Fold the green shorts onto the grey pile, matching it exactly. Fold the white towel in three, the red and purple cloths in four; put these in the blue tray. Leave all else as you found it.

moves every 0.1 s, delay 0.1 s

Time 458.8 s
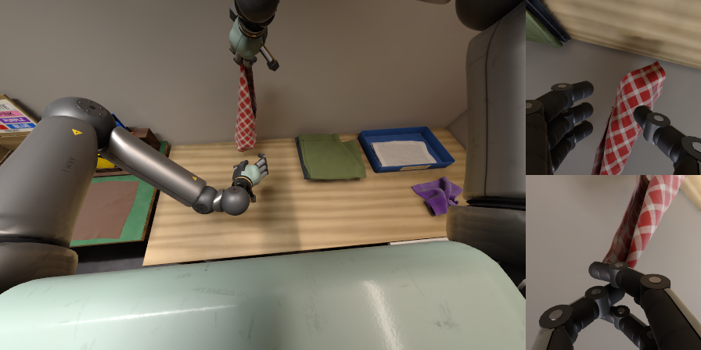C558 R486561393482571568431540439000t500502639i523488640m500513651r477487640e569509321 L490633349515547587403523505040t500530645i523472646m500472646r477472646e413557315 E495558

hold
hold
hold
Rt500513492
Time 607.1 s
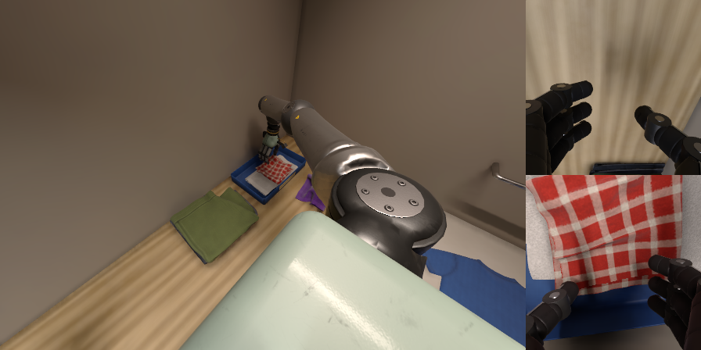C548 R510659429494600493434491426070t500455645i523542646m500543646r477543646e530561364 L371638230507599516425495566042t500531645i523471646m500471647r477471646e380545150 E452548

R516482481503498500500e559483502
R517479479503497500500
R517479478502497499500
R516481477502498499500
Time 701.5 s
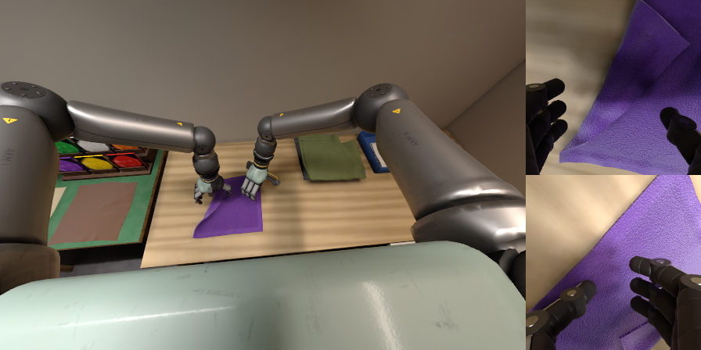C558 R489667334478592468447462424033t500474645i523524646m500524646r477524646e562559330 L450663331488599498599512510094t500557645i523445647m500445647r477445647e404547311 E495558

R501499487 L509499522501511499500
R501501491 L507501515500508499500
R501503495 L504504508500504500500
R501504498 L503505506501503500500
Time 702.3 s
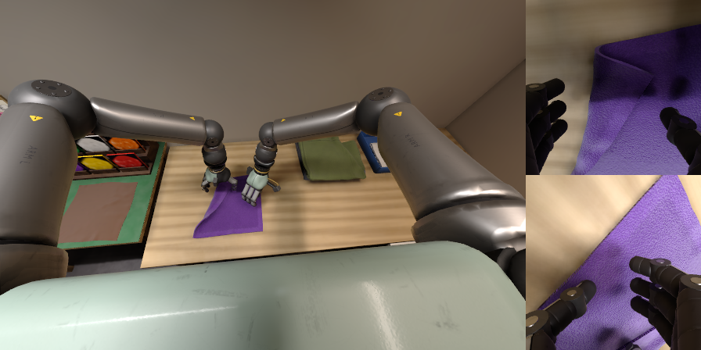C558 R489669330478592468447461424033t500474645i523524646m500524646r477524646e563561329 L454666342489599501599511494094t500557645i523445647m500445647r477445647e410549314 E495558

R501504498 L503505505500503500500
L500505503
R500502498 L498505501
R500502498 L496505500
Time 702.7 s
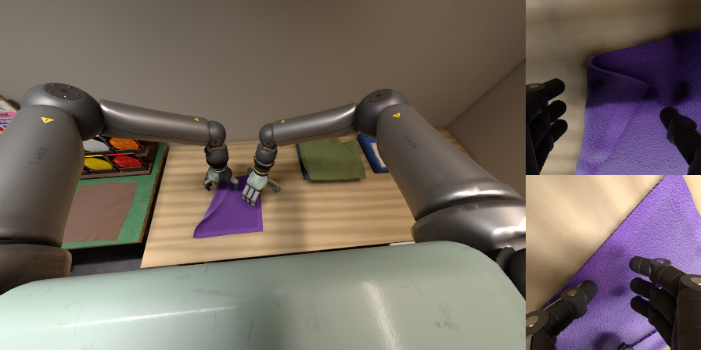C558 R489670330478592468447462424032t500475645i523524646m500524646r477524646e563562329 L454668344489599501599511491094t500557645i523445647m500445647r477445647e412551315 E495558

R500502498 L496504500
R500503498 L497504500
L497504500
Rt500497501 L498503499
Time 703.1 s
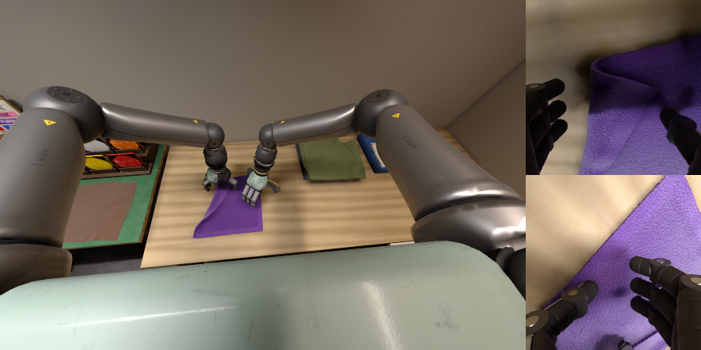C558 R489671330478593469447462424031t500476644i523524646m500524646r477524646e563562329 L453671344489599501599511491094t500557645i523445647m500445647r477445647e411552315 E495558

hold
Rt500496501
hold
Rt500495501
hold
Rt500495502
Rt500495502
Rt500494502
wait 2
Rt500494502 L495499501
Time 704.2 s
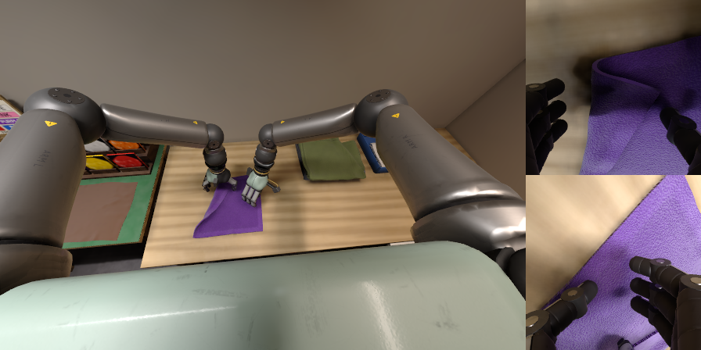C558 R489671330479593469447462424032t500475644i523524646m500524646r477524646e563562329 L453671344489599501599511491094t500557645i523445647m500445647r477445647e411552315 E495558

L489499502e492504497
Rt500493502 L486499503e488506495
L486500503e489505495
L487499503e491503496
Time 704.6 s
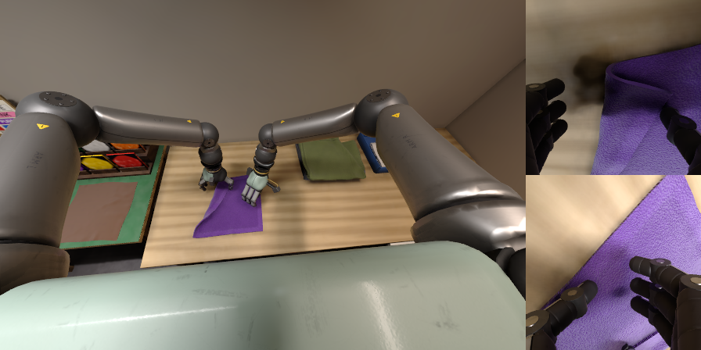C558 R489671330479593469447462424032t500475645i523524646m500524646r477524646e563562329 L447671345489599501599511491094t500557645i523445647m500445647r477445647e407553313 E495558

Rt500493502 L488499502e493501497
L487499502
R501502499 L487499503
L487500503
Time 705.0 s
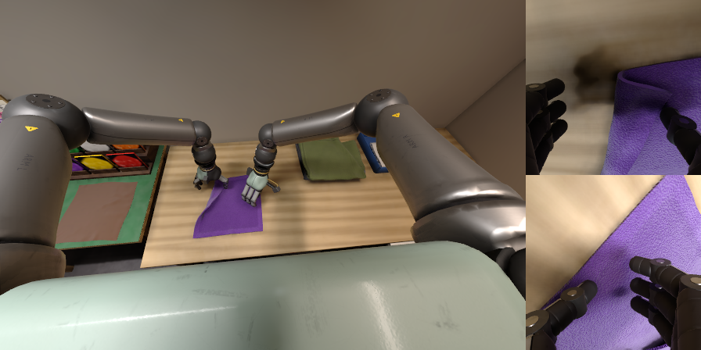C558 R489670330479593469447462424032t500475645i523524646m500524646r477524646e563561329 L442671347489599501599511491094t500557645i523445647m500445647r477445647e403553311 E495558

R501503499t500492502 L487500503
L487499503
L487499503
L487499503
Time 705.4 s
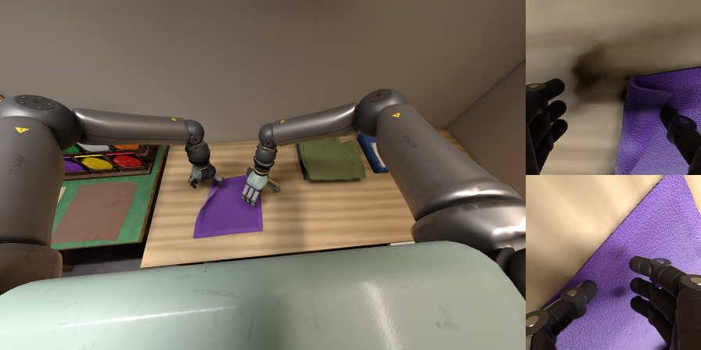C558 R489670330479592469447462424032t500475645i523524646m500524646r477524646e563562329 L436671348489599501599511491094t500557645i523445647m500445647r477445647e400553310 E495558

R501502499 L488499502e493505496
L488499503e492506495
L487500503e494505496
R501503499t500492502 L488499504e495504497
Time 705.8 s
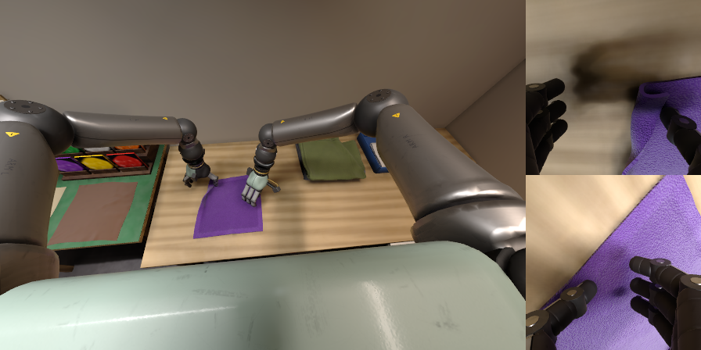C558 R489670330479592468447462424033t500474645i523524646m500524646r477524646e563562329 L430671350489599501599511491094t500557645i523445647m500445647r477445647e397554308 E495558

R501503499 L488499503e496503498
L488499503e497499498
L488499504e498500499
Rt500491501 L488500504e498502499
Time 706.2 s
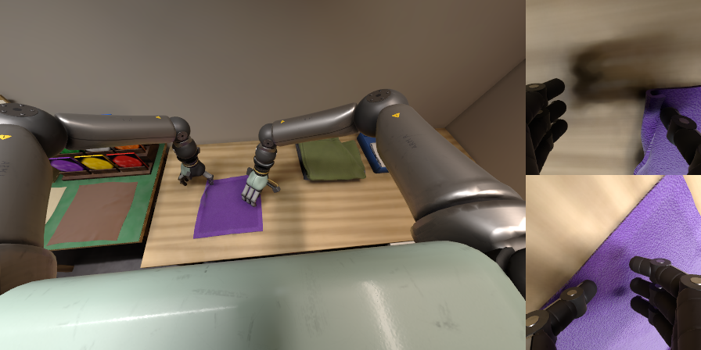C558 R489671330479592468447462424033t500474645i523524646m500524646r477524646e563562329 L425671352489599501599511491094t500557645i523445647m500445647r477445647e394554306 E495558

L487500503e497501498
R501502499 L487499504
L488499503
Rt500492502 L488499503
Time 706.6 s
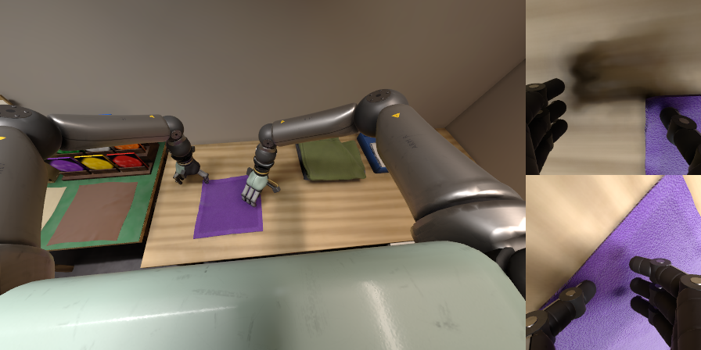C558 R489670330479592468447462424034t500473645i523524646m500524646r477524646e563562329 L419671353489599501599511491094t500557645i523445647m500445647r477445647e392554305 E495558

L489499504
L494499502
R502503500 L498499500
Rt500493502
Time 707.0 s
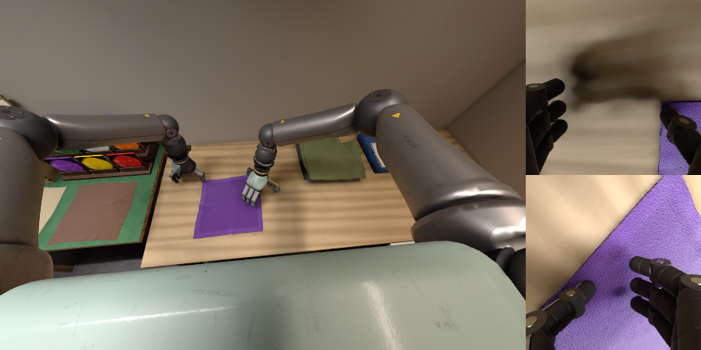C558 R489670330479592468447462424033t500473645i523524646m500524646r477524646e563562329 L416671355489599501599511491094t500557645i523445647m500445647r477445647e392554305 E495558

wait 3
L502500499
Rt500493502
L502499500
hold
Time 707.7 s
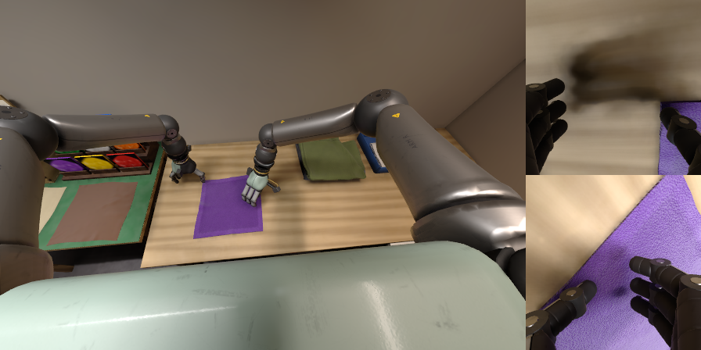C558 R489670330479592468447462424033t500474645i523524646m500524646r477524646e563562329 L416671355489599501599511491094t500557645i523445647m500445647r477445647e392554305 E495558

hold
hold
R501499499501499500500t500489501i500504500m500504500r500504500 L501494497500497499500t500495500i500503500m500503500r500503500
R502495499502498499500t500484501i500507500m500507500r500507500 L502490496500494498500t500491500i500507500m500507500r500507500
R502493499502498499500t500483500i500507500m500507500r500507500 L502488495500494498500t500488500i500510500m500510500r500510500
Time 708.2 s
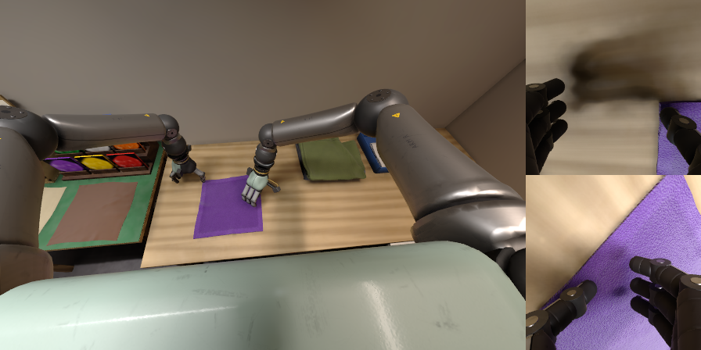C558 R489670330479593469448463423037t500471645i523526646m500526646r477526646e563561329 L416670354490600501599510494091t500555645i523446647m500446647r477446647e390553304 E495558

R501492499502498499500t500487500 L502488495501494499500t500490500i500511500m500511500r500511500
R501491500502498499500 L502487495501494499500i500511500m500512500r500512500
R501490499502497499500t500502500 L502488495500493498500t500496500i500512500m500512500r500512500
R502492498503496499500t500507500 L504490492500489499500t500495500i500511500m500511500r500511500
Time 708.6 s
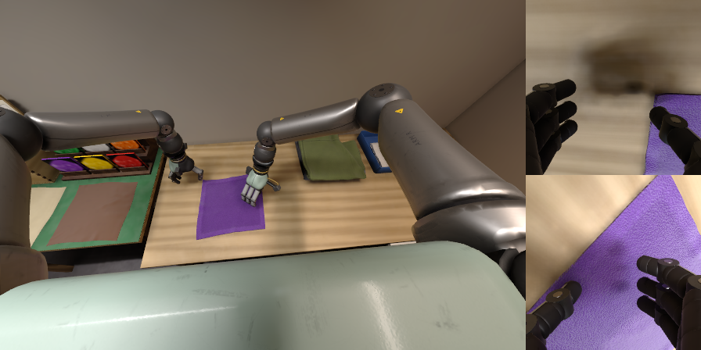C558 R490667330482594472450466420057t500457645i523532646m500532646r477531646e563558330 L417665352493600501600507504068t500545645i523459647m500459647r477459647e387551301 E495558

R502493499503494499500t500508499 L506493488500484500500t500494500i500505500m500505500r500505500
R503493499503493499500t500506499 L507494487501482500500t500492500i500504500m500504500r500504500
R503493499503492499500 L507495486501482499500t500495500
R502494499503493499500t500502500 L507495486500482499500t500495500
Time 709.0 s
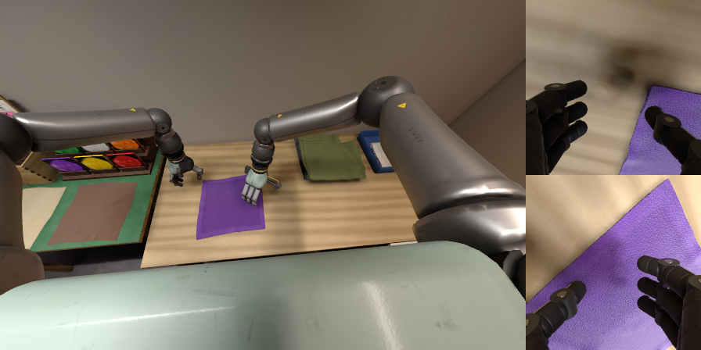C558 R491664330486596474457471415050t500464645i523532646m500532646r477532646e561554330 L419662348494600500596506527055t500539645i523466647m500467647r477467647e384551299 E495558

R502494498503493499500 L507494486500482499500t500499500
R503494498503493499500 L506494487500482500500t500495499i500503499m500503499r500503499
R503493499503493499500 L507494487500483500500t500499500i500501500m500501500r500501500
R503493499503493499500 L507494487501483500500t500498500i500501500
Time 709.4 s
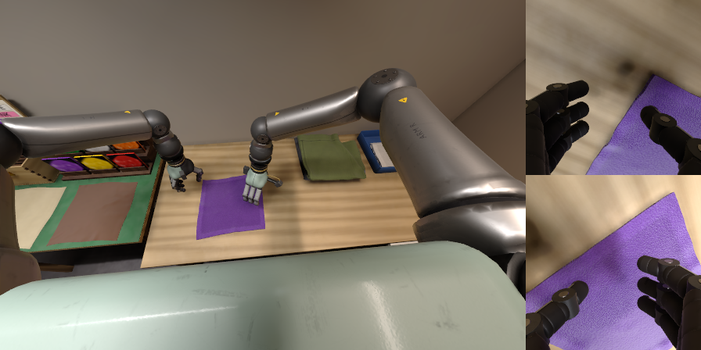C558 R491661330490597477466475409048t500466645i523532646m500532646r477532646e560551330 L422660342495600499585505552049t500535645i523469646m500469646r477469646e382552297 E495558

R503494499503492499500 L507494487501482500500t500499500i500499500m500499500r500499500
R502494499503492499500 L507494486500482499500m500499500r500499500
R502493499503493499500 L507494487500483499500t500499500
R503493498503493499500 L507494487500482500500
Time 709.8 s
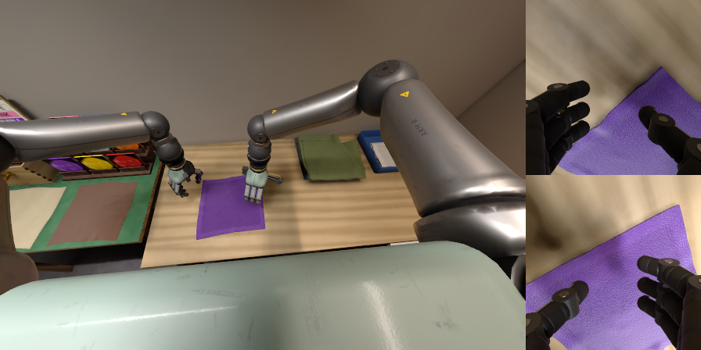C558 R492659330494598481476480405048t500466645i523532646m500532646r477532646e558547331 L425657337496600498569504572049t500535645i523468646m500468646r477468646e379552294 E495558

R503493499503493499500 L506494487500482500500e497498497
R503494499503493499500 L507494487501482500500
R502494498503493499500 L508495487501482500500
R502497498503493499500 L508498487500483499500
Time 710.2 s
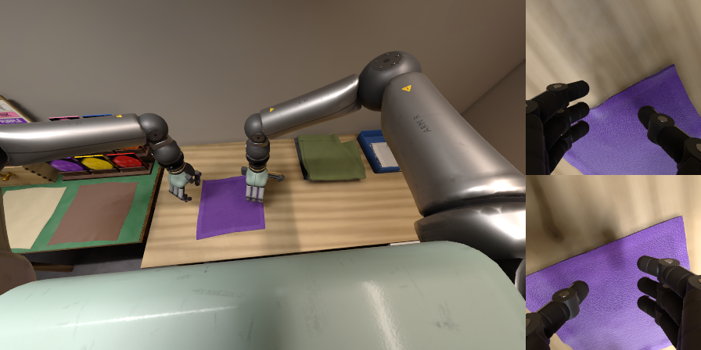C558 R493657330497599485486484402048t500466645i523532646m500532646r477532646e557544330 L427656332497600498547503588048t500534645i523468646m500468646r477468646e378552293 E495558

R501500499504493500500e492494499 L508500489499483499500
R501502499504493500500 L508502490499483500500
R501501499503493500500 L509502490500483500500
R501501499503494500500 L509502489500483499500
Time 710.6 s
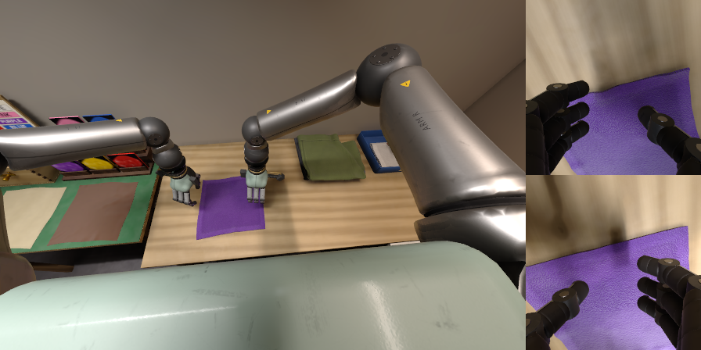C558 R493657330499599490497490401048t500466645i523532646m500532646r477532646e554542330 L431656327498600497523503597048t500534645i523468646m500468646r477468646e377554292 E495558

R501501498503494500500 L509502489499483499500
R501502498503493500500 L509502490499483500500
R501502499503493500500 L509502490499484500500
R501501499502496500500 L506501494500490500500
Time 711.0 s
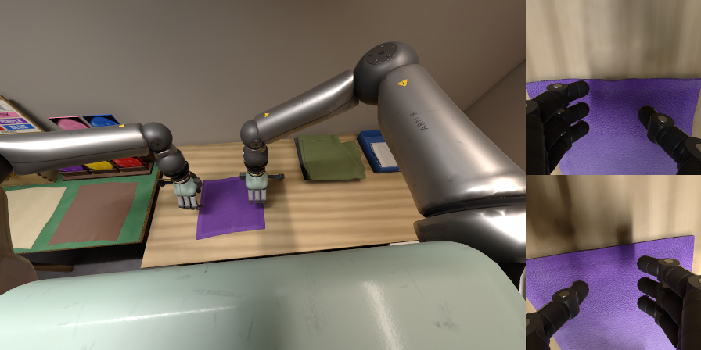C558 R493658330500600494507494400048t500466645i523532646m500532646r477532646e553541330 L434657323500600496497504600048t500534645i523468646m500468646r477468646e377557292 E495558

hold
L501499499
L501499499500500500500
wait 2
R501499499
R500502499 L501503499
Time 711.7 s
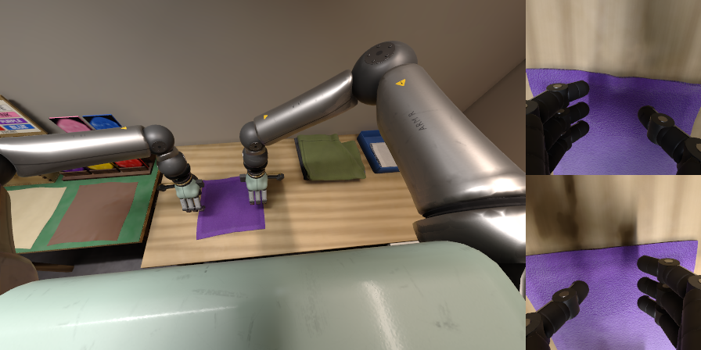C558 R493658329500600495509495401048t500466645i523532646m500532646r477532646e553541330 L435658322501600496491504599048t500534645i523468646m500468646r477468646e377557292 E495558

R500508500501499500500 L503509499500499500500
R500512501501498500500 L504513498500498500500
R499513502500497500500 L504514498500498500500
R499513501 L505514499500498500500
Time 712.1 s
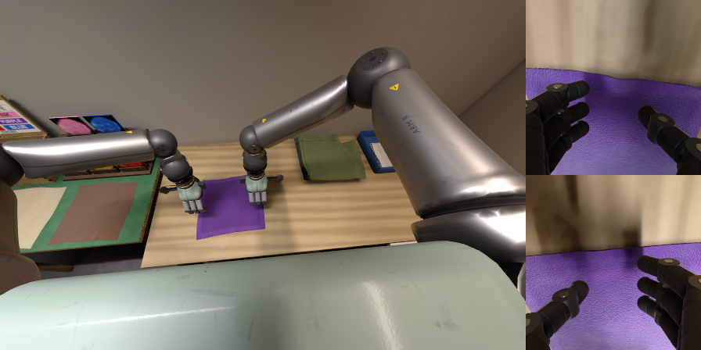C558 R493663330501600496511496401048t500466645i523532646m500532646r477532646e551544330 L436663322501600496489505599048t500534645i523468646m500468646r477468646e378560292 E495558

R500513501500498500500 L505515499500498500500e507506506
R500512501 L504513499
R500510500 L502510499
R501508499 L501508499
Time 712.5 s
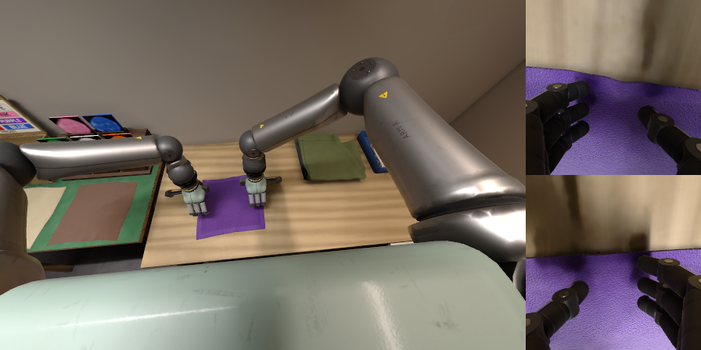C558 R492668331501600495513495401048t500466645i523532646m500532646r477532646e549548330 L437669322501600495487505599048t500534645i523468646m500468646r477468646e380562294 E495558

R501508499 L501507498
R501506499 L501505498
R501502499 L501502499
hold
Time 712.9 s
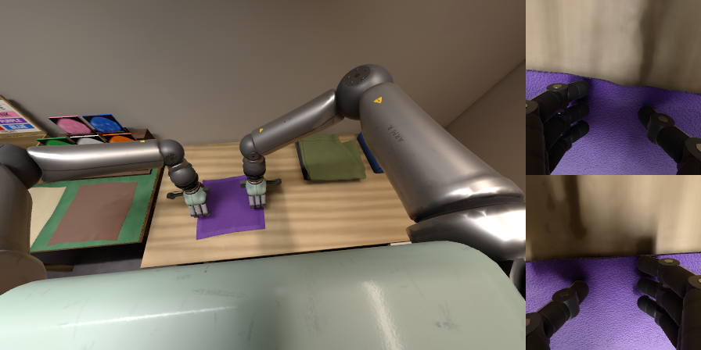C558 R492671331501600496513495401048t500466645i523532646m500532646r477532646e548550330 L437671322501600495487505599048t500534645i523468646m500468646r477468646e381564294 E495558

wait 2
R501501499 L501500500
R501502499 L501502500
R501502499 L501503499
R501502499 L500503499
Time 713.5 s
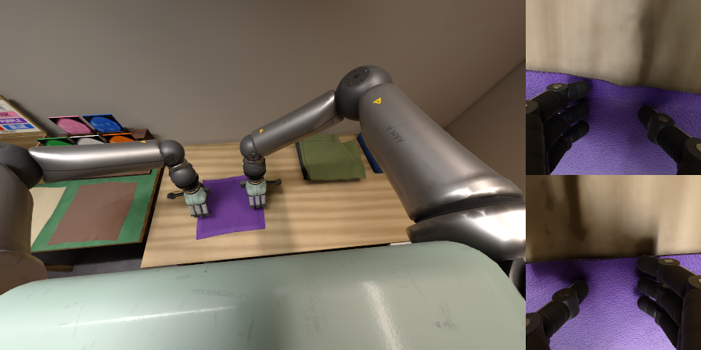C558 R492671331501600496513495401048t500466645i523532646m500532646r477532646e548551330 L437672322501600495487505599048t500534645i523468646m500468646r477468646e381564294 E495558

R501502499 L501502499
R501502499 L501502498
R501503499 L501502498
R501503499 L501503498
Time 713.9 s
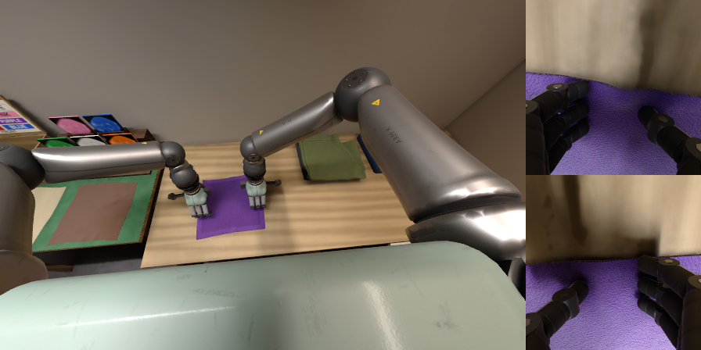C558 R492672331501600496513496401048t500466645i523532646m500532646r477532646e548552330 L437673322501600496487504599048t500534645i523468646m500468646r477468646e381565294 E495558

R501503499
hold
hold
Rt500501500i500498500m500499500r500498500 Lt500499500i500501500m500501500r500501500
Rt500504500i500495500m500495500r500495500 Lt500495500i500505500m500505500r500505500
